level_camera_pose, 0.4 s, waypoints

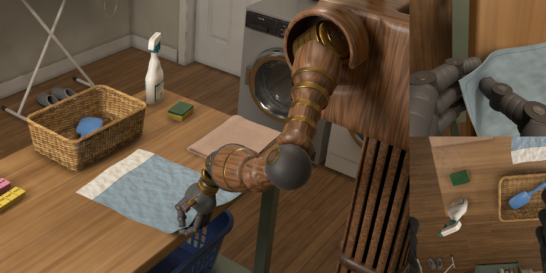R -41 561 1932, 0 100 0, -61 0 -79, 126, tips 0 -75 145, 23 74 147, 0 74 147, -23 74 147. L -4 1104 1365, -36 93 4, -74 -31 60, 1, tips 0 10 143, 23 -6 146, 0 -8 146, -23 -8 146. Camera 1129, 2 51 86, 100 -5 0
R490640733500600500439500421126t500500500i500500500m500500500r500500500 L499776591464593504426469560001t500500500i500500500m500500500r500500500

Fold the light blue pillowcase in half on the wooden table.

L499775592464593504426468559000t500498500i500502499m500502500r500502499
